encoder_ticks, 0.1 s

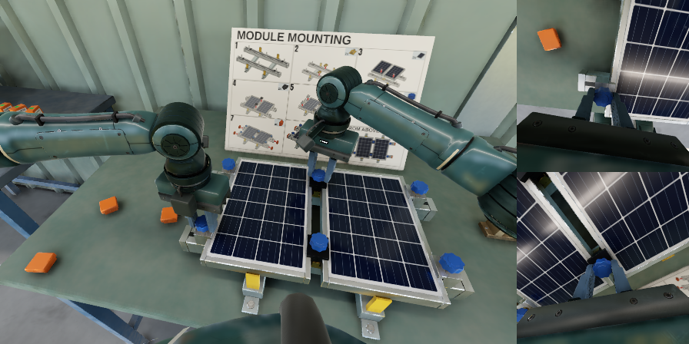R joints 76 16 -71 73 72 -101 76, 538 -71 123, 0 -1 -100, 39 92 -1, 30. L joints 86 48 -90 124 86 -90 -112, 364 158 122, 0 0 -100, -13 -99 0, 30. Torso joints 396. Base. Head 8 43. Camera 111 12 509, 72 11 -68, 15 -99 0
2913,2227,1241,2879,2867,903,2916,30,3025,2589,1029,3453,3032,1029,777,30,396,0,0,2048,2144,2537

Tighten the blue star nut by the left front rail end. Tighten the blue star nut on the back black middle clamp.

2914,2228,1240,2880,2869,905,2876,1,3023,2588,1031,3454,3031,1028,809,1,396,0,0,2048,2144,2537
